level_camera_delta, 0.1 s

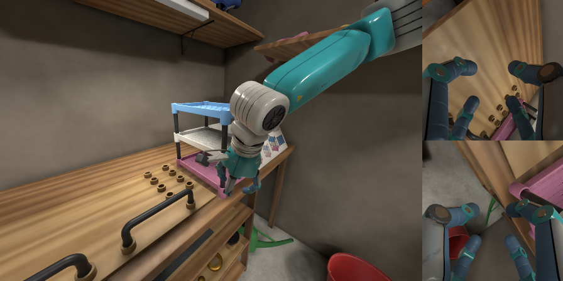R 60 226 304, -6 94 35, 52 -26 81, 44, tips 0 -29 123, 29 0 123, 0 29 124, -29 0 123. L -438 156 126, -19 73 66, -82 -48 30, 50, tips 0 32 123, 31 0 123, 0 -32 124, -32 0 123. Base. Head -21 20. Camera 351, 0 34 94, 100 0 0

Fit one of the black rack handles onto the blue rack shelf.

R500500500500500500501t500499500i500500500m500500500r500500500 L501500500t500499500i500500500m500500500r500500500 B495495569 E500500
